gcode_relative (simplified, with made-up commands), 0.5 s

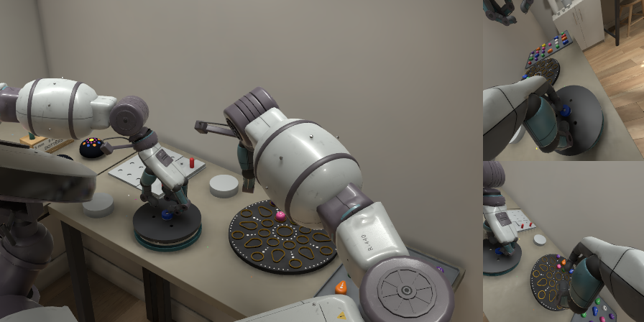R 679 97 236, 0 -1 -100, 78 62 -1, 13, tips 24 35 133, 26 82 135, 9 54 93. L 588 335 56, -5 9 -99, -51 86 11, 15, tips 24 -32 133, 26 -81 134, 9 -54 93. Camera 20 -719 962, 51 67 -54, 80 -60 2

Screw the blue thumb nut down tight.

T1 G91 G1 X-0.1 Y-1.1 Z0.0 A0.0 B0.0 C0.0 S12.8
T2 G91 G1 X-9.0 Y-3.6 Z12.5 A-1.3 B-1.2 C9.5 S20.2
T2 M100 (index) -0.5 -2.1 0.6
